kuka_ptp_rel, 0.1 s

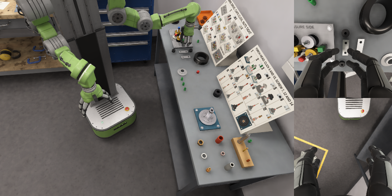R joints -6 -39 96 55 119 149 35, 431 -159 974, 0 0 -100, 0 100 0, 126, tips 18 -74 147, 18 74 147, -18 74 147, -18 -74 147. L joints 69 -10 63 52 48 -132 132, 234 599 879, -1 -1 -100, 89 -45 0, 19, tips 19 18 147, 18 -17 146, -18 -17 146, -18 17 146. Torso joints 744. Base. Camera 950 -231 1761, -45 32 -83, 56 83 2

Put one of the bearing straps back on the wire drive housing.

R: PTP_REL {A1 0.01, A2 0.01, A3 0.06, A4 -0.06, A5 -0.02, A6 0.02, A7 -0.03}
L: PTP_REL {A1 -0.26, A2 0.32, A3 -1.18, A4 -0.08, A5 -1.00, A6 1.56, A7 -0.74}
L: GRIP(20.1)
